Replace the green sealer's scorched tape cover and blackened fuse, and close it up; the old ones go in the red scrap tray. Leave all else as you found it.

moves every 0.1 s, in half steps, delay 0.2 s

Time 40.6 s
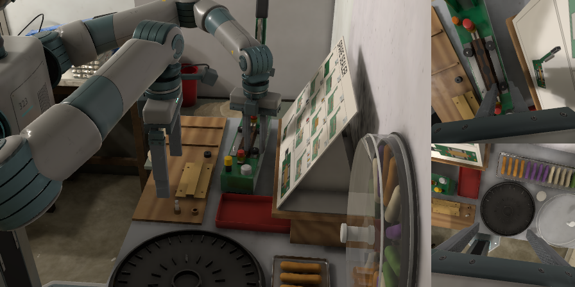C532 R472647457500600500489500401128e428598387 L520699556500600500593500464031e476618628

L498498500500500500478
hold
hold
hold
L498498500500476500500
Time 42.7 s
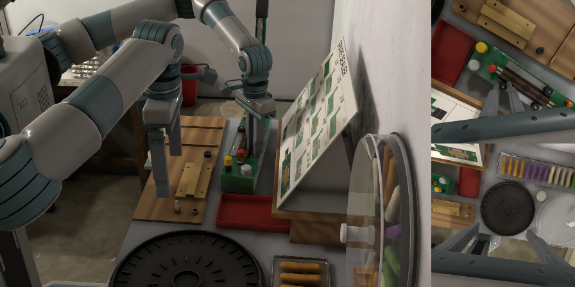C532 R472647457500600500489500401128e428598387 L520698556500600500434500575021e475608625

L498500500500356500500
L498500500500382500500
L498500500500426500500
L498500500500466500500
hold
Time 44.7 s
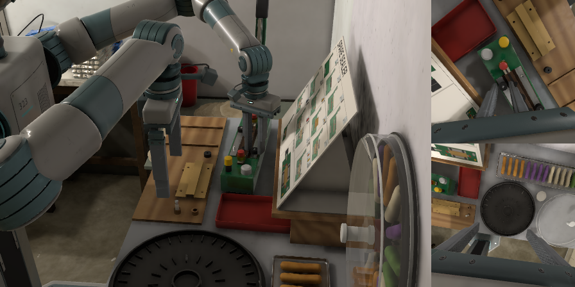C532 R472647457500600500489500401128e428598387 L520698556500600500431500572030e475608625

L499498502500644500500e504520501
L498500500500644500500
L498498500500642500500
L498498500500642500500
L498498500500642500500e504520501
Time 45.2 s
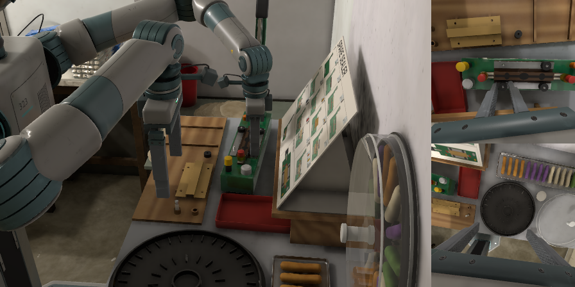C532 R472647457500600500489500401128e428598387 L520699556500600500526500596030e476613627

L498500500500644500500
L498498500500644500500
L498498500500644500500e504518499
L499498502500644500500
L498498500500644500500
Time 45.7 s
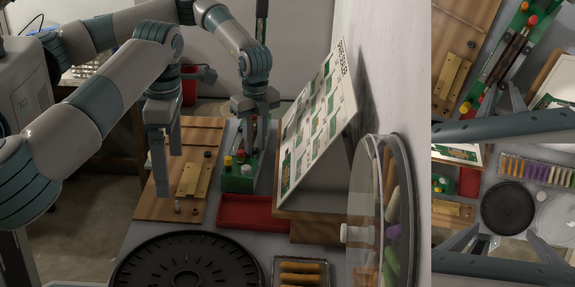C532 R472647457500600500489500401128e428598387 L520699556500600500596500527030e476616628

L498498500500642500500e503512497
L498498500500642500500
L498498500500644500500
L496498501500644500500
L497500503500644500500e503514497
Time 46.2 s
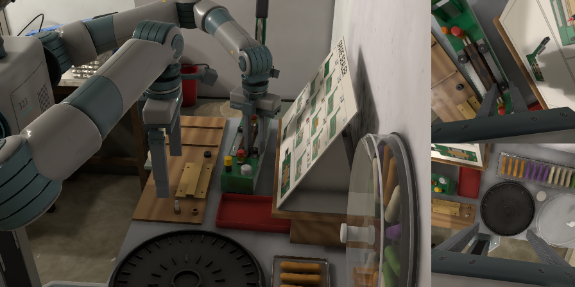C532 R472647457500600500489500401128e428598387 L520698556500600500573500432030e476619628

L498498500500644500500
L498498500502644500500
L498498500502642500500
L498498500500642500500e503512497
L498498500500636500500
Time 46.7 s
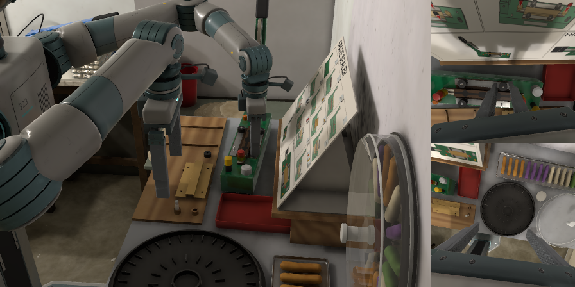C532 R472647457500600500489500401128e428598387 L520698556500600500479500402030e477621629

L498498500500598500500
L498500500500554500500
L498498500
hold
hold
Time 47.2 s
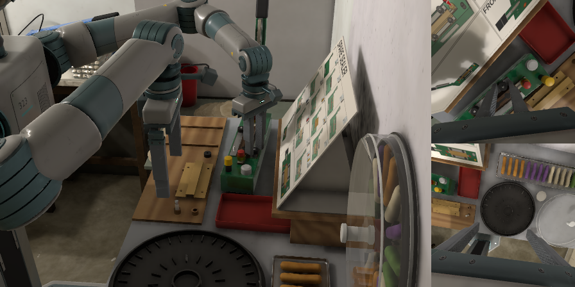C532 R472647457500600500489500401128e428598387 L520699556500600500425500433030e477623629

hold
L498498500500500500479
hold
hold
hold
L498498500500476500500
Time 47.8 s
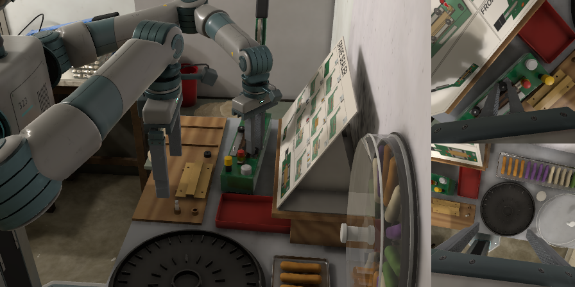C532 R472647457500600500489500401128e428598387 L520699556500600500425500434020e477623629

L498498500500432500500
L498498500500390500500e501494496
L498498500500368500500
L498498500500360500500
L498498500500358500500e500488494
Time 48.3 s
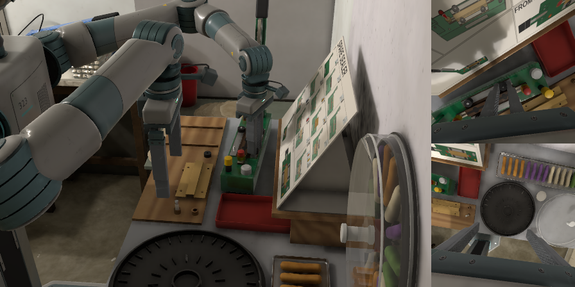C532 R472647457500600500489500401128e428598387 L520698556500600500466500406020e477622629

L498498500500356500500
L498498500500356500500
L498498500500356500500
L498498500500358500500e502486491
L498498500500358500500
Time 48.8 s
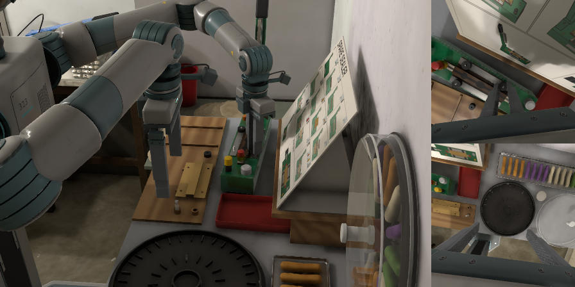C532 R472647457500600500489500401128e428598387 L520698556500600500562500422020e476620628

L498498500500358500500
L498498500500356500500
L498498500500356500500
L498498500500356500500e502488491
L498500500500356500500
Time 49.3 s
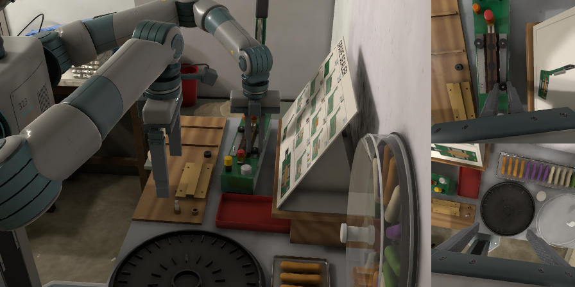C532 R472647457500600500489500401128e428598387 L520698556500600500599500513020e476617628

L498500500500356500500
L498500500500356500500e501486489
L498500500500358500500
L498500500500358500500
L498500500500358500500e501482487
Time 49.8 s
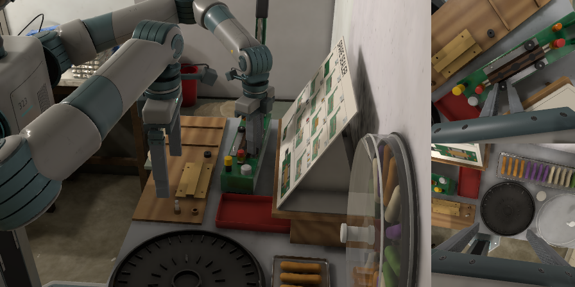C532 R472647457500600500489500401128e428598387 L520698556500600500540500591020e476613627

L498500500500356500500
L498500500500356500500
L498500500500356500500
L498500500500356500500e499478488
L498500500500356500500
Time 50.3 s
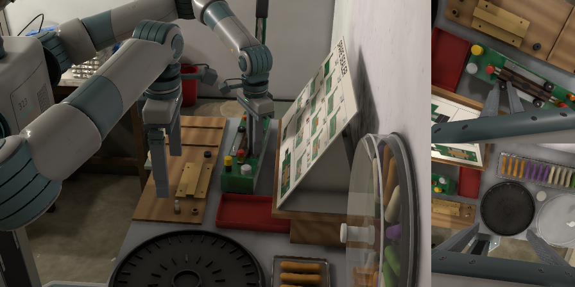C532 R472647457500600500489500401128e428598387 L520698556500600500443500582020e475609625

L498500500500356500500
L498500500500358500500
L498500500500382500500
L498500500500426500500
L498500500500466500500
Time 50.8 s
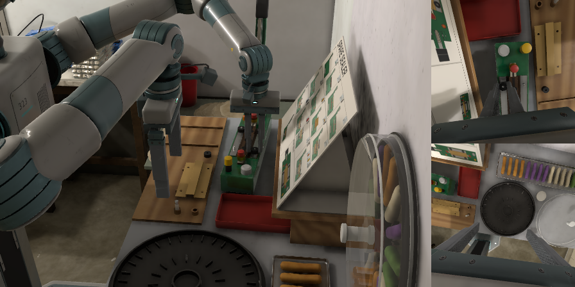C532 R472647457500600500489500401128e428598387 L520698556500600500400500496020e475605623

hold
hold
hold
L498500500500500500510
hold
hold
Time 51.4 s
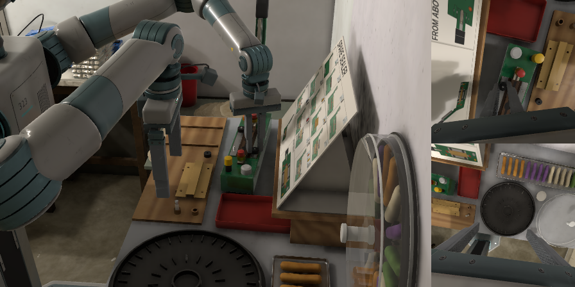C532 R472647457500600500489500401128e428598387 L520698556500600500402500481020e475604623

hold
L498498500500508498500
L498498500500546498500
L498498500500590500500
L499498502500624500500
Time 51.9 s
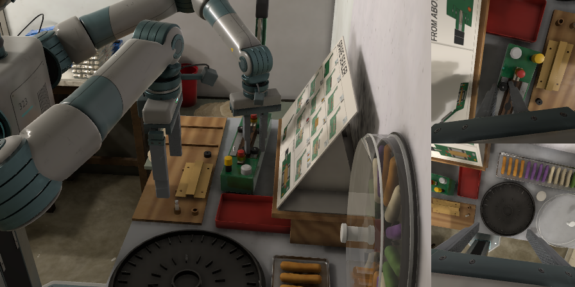C532 R472647457500600500489500401128e428598387 L520699556500600500401500487030e475604623

L498498500500638500500e503520505
L498498500500642500500
L498498500500642500500
L496498501500642500500
L496498501500644500500
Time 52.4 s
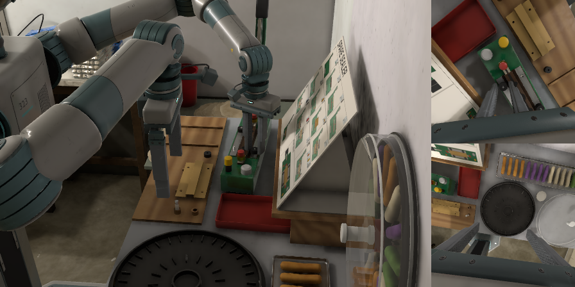C532 R472647457500600500489500401128e428598387 L520698556500600500431500573030e475608625

L499498502500644500500
L499500502500644500500e504520501
L498498500500642500500
L498498500500642500500
L498498500500644500500
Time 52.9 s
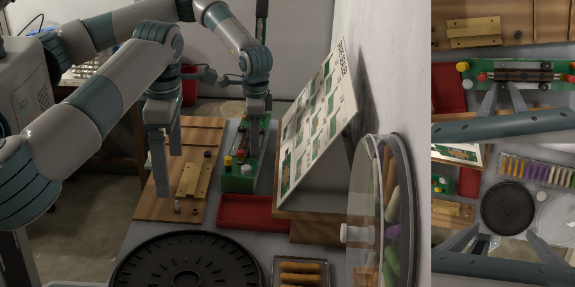C532 R472647457500600500489500401128e428598387 L520699556500600500527500596030e476613627

L498500500500644500500e502516501
L498498500500644500500
L498498500500642500500
L498498500500642500500
L498498500500642500500
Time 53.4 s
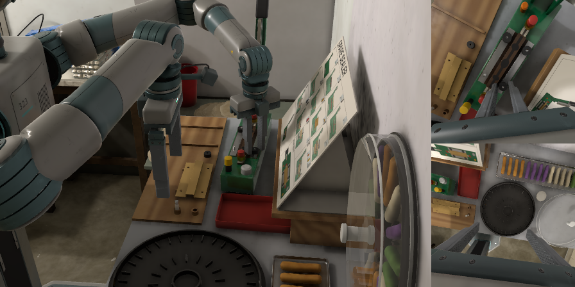C532 R472647457500600500489500401128e428598387 L520698556500600500596500527030e476616627

L498498500500644500500e502512500
L498498500500644500500
L498498500500644500500
L498498500500642500500
L499500502500642500500
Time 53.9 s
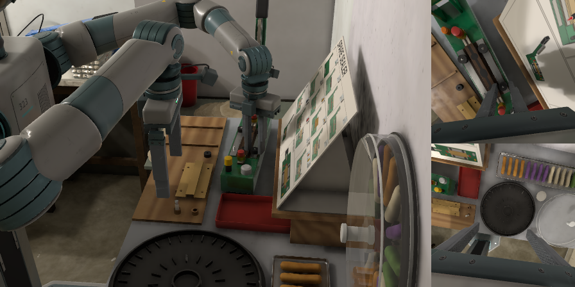C532 R472647457500600500489500401128e428598387 L520698556500600500573500432030e476619628

L499498502500642500500e503512497
L498498500502644500500
L496498501502644500500
L496498499502644500500
L498498500500636500500e503512497
